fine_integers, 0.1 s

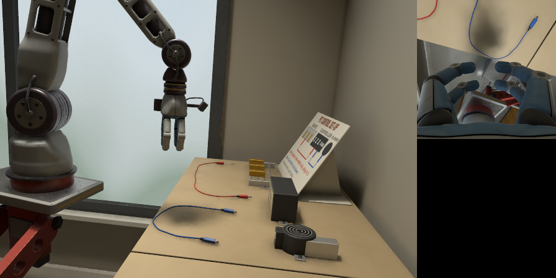R 386 -324 192, -1 1 -100, -87 -49 0, 30, tips 18 -24 131, 18 21 131, -18 21 131, -18 -21 131. Base. Camera -463 -705 403, 93 30 -19, 32 -95 6
38599,-32446,19245,-27030,15859,182,2980,1842,-2436,13081,1842,2144,13076,-1842,2144,13076,-1842,-2145,13076,0,0,0

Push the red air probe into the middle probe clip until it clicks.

44316,-31990,17767,-28897,11832,81,2399,1842,-2036,12925,1842,1747,12876,-1842,1747,12876,-1842,-1748,12876,-2,11,1
